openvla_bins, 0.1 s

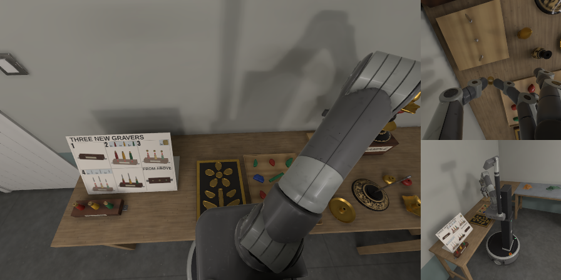R 557 -23 868, -1 62 79, -25 76 -60, 11, tips 0 -19 176, 30 97 175, 0 15 178, -30 100 174. Base. Head -6 54. Camera 833, 0 -58 -81

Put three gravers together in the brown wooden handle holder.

105 131 122 128 122 117 0 128 128 128 128 126 129 128 128 128 128 127 129 128 128 128 128 128
